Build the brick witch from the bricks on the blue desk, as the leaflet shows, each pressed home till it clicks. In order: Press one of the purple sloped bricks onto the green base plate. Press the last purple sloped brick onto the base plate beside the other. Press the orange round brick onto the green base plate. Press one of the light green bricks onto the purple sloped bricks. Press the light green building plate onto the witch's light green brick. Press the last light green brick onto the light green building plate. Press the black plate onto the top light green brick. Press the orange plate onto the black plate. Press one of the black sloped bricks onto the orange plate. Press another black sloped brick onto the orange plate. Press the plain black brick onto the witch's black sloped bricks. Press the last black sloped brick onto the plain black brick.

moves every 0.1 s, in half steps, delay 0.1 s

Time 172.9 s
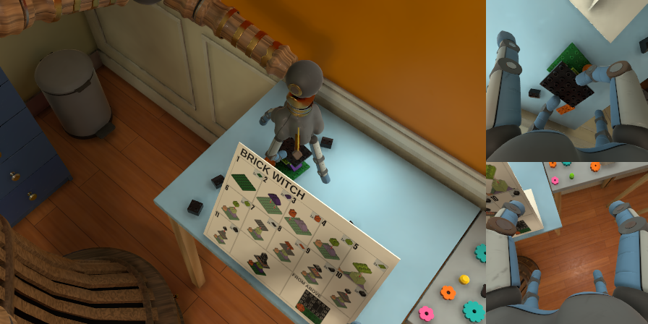C560 R540742271545587520485529406195t500390679i609500679m500609679r391500679e432750274 L526781424497600500424498435049t500535664i624500674m500467664r384500677e441685475

hold
hold
hold
hold
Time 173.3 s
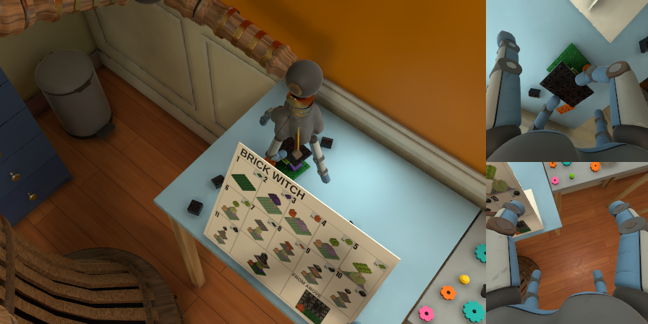C560 R540742271545587520485529406195t500390679i609500679m500609679r391500679e432750274 L526781424497600500424498435049t500535665i624500674m500466664r385500677e440685476

hold
L498500500
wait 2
Lt500495497i503500498m500509495
L498498500t500501500i501500500m500501500e506494498
L498492500t500501501m500499502
L498484500t500501502
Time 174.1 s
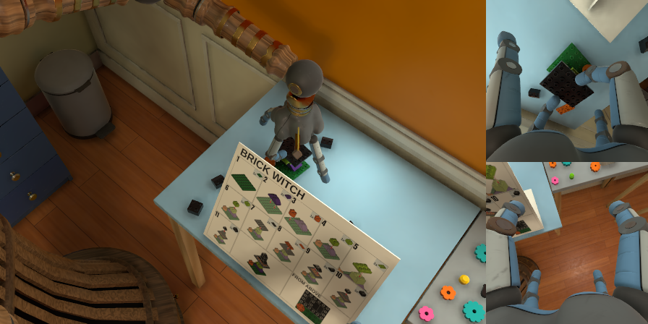C560 R540742271545587520485529406195t500390679i609500679m500609679r391500679e432750274 L526781424497600500424498435049t500535665i623500675m500467664r385500677e441684476

L498476500i503500498r496500498
L498474500i512500492m500499501r484500492
L498472500t500500499i513500491m500499500r479500488
L496470502500498500500t500500499i511500492m500499500r481500488
